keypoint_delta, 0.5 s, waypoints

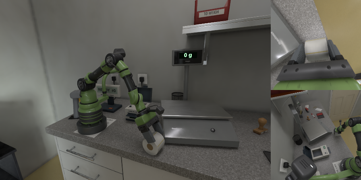R 69 339 507, 42 85 -32, -61 0 -80, 65. Camera 419, -1 25 97, 100 5 0

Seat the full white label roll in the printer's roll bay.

R492449511491505511521495503
